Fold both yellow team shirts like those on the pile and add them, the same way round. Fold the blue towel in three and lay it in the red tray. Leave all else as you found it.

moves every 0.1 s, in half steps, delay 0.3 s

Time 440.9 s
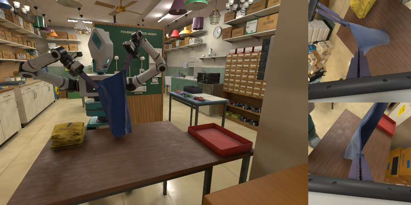C514 R418531480565575514552469421003e307504495 L457507498475585453525552582003e518499565

R497472490485514505500 L511500489496480499500
R497470490485514507500 L511500489496480499500
R497468490485514507500 L511500489496482499500
R497468490485514507500 L511500489496482499500
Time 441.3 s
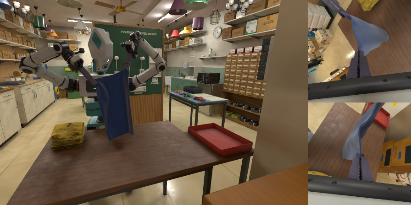C514 R417525477563578499546462419003e307497499 L460507496483584448512554583003e518498566

R497468490485514505500 L511500489497480501500
R497468490485514505500 L511500489496480499500
R497470490485514507500 L511500489496482499500e492488505
R497472490485514507500 L511500489496482499500
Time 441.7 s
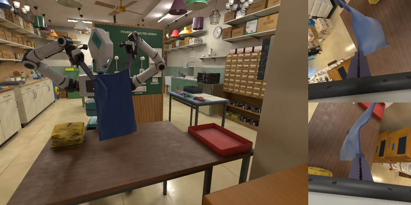C514 R416518475558580484540455420003e309490504 L462507493492582444501556583003e517496566

R497474490485514505500 L510500491496480499500
R496476492485514505500 L509500493496480499500
R496480492485514507500 L507500494496480499500
R498482493485514507500e515472527 L507500494496482499500
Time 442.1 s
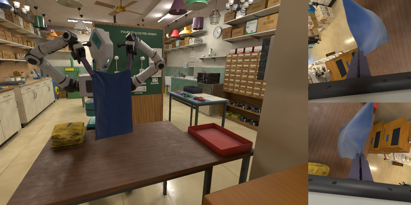C514 R415512473552580470534448421003e312484509 L464507491500581441489558580003e515494566

R496488492485514507500e513474528 L506500496496482499500
R496492494485512505500e511478523 L505498498496482500500
L504498500498488499500
R500498500497502501500 L502500501
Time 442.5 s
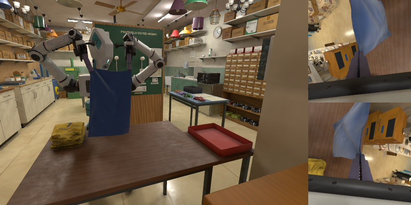C514 R415508472544578456528441424003e316479514 L466507489510579440479561577003e513491565

hold
hold
hold
hold
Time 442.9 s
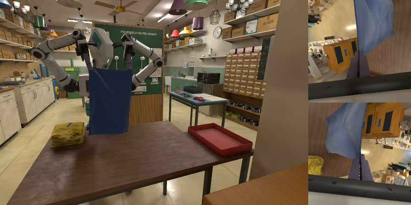C514 R414507471540577450526438426003e316477516 L466507489515579440474562574003e512490565

hold
hold
hold
hold
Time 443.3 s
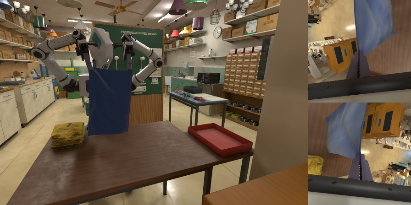C514 R414507471540577450526438426003e316477516 L466507489514579440474562574003e512490565

hold
hold
hold
hold
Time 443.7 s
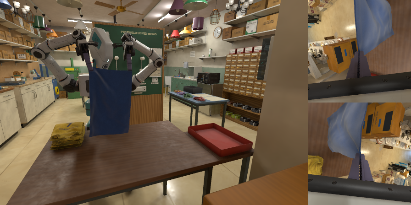C514 R414507471540577450526438426003e316477516 L466507489514579440474562574003e512490565

hold
hold
hold
hold
